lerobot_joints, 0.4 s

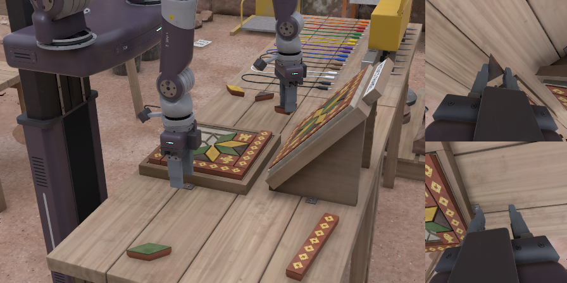R joints 5 43 37 107 -6 -7 -2, 337 -208 67, 0 1 -100, 6 -100 -1, 50. L joints 5 58 12 97 -2 12 33, 453 223 81, 1 1 -100, 58 -81 0, 32. Torso joints 851. Base. Camera 847 -1184 711, -36 81 -45, 92 39 -3
{"right_j1.pos": 4.5, "right_j2.pos": 43.1, "right_j3.pos": 36.7, "right_j4.pos": 106.6, "right_j5.pos": -6.4, "right_j6.pos": -6.7, "right_j7.pos": -1.7, "right_grip.pos": 53, "left_j1.pos": 4.8, "left_j2.pos": 57.7, "left_j3.pos": 12.0, "left_j4.pos": 97.2, "left_j5.pos": -2.4, "left_j6.pos": 12.5, "left_j7.pos": 33.3, "left_grip.pos": 34, "t1.pos": 850.8, "forward.pos": 0.0, "left.pos": 0.0, "turn_left.pos": 0.0}

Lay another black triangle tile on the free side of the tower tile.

{"right_j1.pos": 26.3, "right_j2.pos": 53.6, "right_j3.pos": 22.3, "right_j4.pos": 104.1, "right_j5.pos": -6.2, "right_j6.pos": 0.3, "right_j7.pos": -26.2, "right_grip.pos": 53, "left_j1.pos": -10.4, "left_j2.pos": 47.6, "left_j3.pos": 25.6, "left_j4.pos": 106.1, "left_j5.pos": -6.1, "left_j6.pos": 0.6, "left_j7.pos": 30.9, "left_grip.pos": 0, "t1.pos": 851.1, "forward.pos": -0.2, "left.pos": 0.0, "turn_left.pos": 0.0}
